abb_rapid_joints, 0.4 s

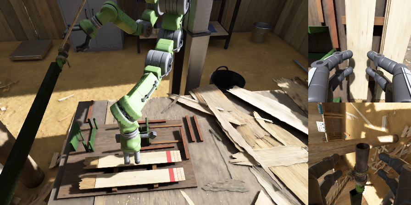R joints -36 -26 67 89 122 93 -2, 544 -11 993, 86 2 -50, -50 -2 -86, 73, tips 18 -45 147, 18 44 146, -18 44 146, -18 -44 146. L joints 54 14 56 30 136 124 -20, 378 604 786, 0 0 -100, 22 97 0, 26, tips 18 21 147, 18 -21 147, -18 -21 147, -18 21 147. Torso joints 617. Base. Camera 413 994 1438, -21 -69 -69, -95 30 0
T_ROB_R: MoveAbsJ [-36.4,-26.3,66.8,89.4,121.9,93.0,-1.9], vmax, fine, tool0;
T_ROB_R: g_MoveTo 72.9;
T_ROB_R: Set_thumb [18.4,-44.7,146.8];
T_ROB_R: Set_index [18.4,44.2,146.5];
T_ROB_R: Set_middle [-18.4,44.2,146.5];
T_ROB_R: Set_ring [-18.4,-44.2,146.5];
T_ROB_L: MoveAbsJ [53.5,13.7,55.8,29.7,136.4,124.5,-20.0], vmax, fine, tool0;
T_ROB_L: g_MoveTo 26.0;
T_ROB_L: Set_thumb [18.4,21.2,147.0];
T_ROB_L: Set_index [18.4,-20.8,146.8];
T_ROB_L: Set_middle [-18.4,-20.6,146.7];
T_ROB_L: Set_ring [-18.4,20.7,146.8];
Set_torso [616.8];
Set_base [0.0,0.0,0.0];

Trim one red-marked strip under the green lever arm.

T_ROB_R: MoveAbsJ [-36.4,-26.3,66.7,89.3,121.9,92.9,-1.9], vmax, fine, tool0;
T_ROB_R: g_MoveTo 73.1;
T_ROB_R: Set_thumb [18.4,-44.9,146.8];
T_ROB_R: Set_index [18.4,44.5,146.5];
T_ROB_R: Set_middle [-18.4,44.5,146.5];
T_ROB_R: Set_ring [-18.4,-44.5,146.5];
T_ROB_L: MoveAbsJ [53.8,13.5,53.5,30.5,138.0,121.8,-18.6], vmax, fine, tool0;
T_ROB_L: g_MoveTo 57.4;
T_ROB_L: Set_thumb [18.4,36.3,146.9];
T_ROB_L: Set_index [18.4,-36.6,146.8];
T_ROB_L: Set_middle [-18.4,-36.3,146.7];
T_ROB_L: Set_ring [-18.4,36.4,146.9];
Set_base [-0.1,-0.1,0.0];
